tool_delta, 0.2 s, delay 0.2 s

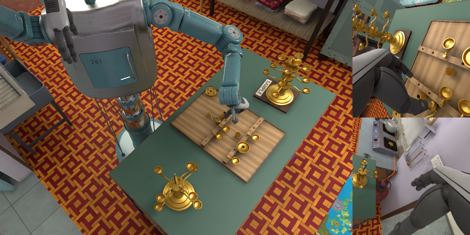R -331 484 578, 0 100 0, 15 0 -99, 96, tips 15 -12 123, 21 106 124, 4 106 125. L 192 950 621, -26 96 11, -87 -18 -46, 37, tips 15 -11 124, 15 -82 126, 6 -43 74. Base. Camera 1939, -5 84 54, 100 7 0

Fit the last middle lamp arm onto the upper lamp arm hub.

R500500500 L463469544470502437500t500500500i500500500m500500500 B500500500
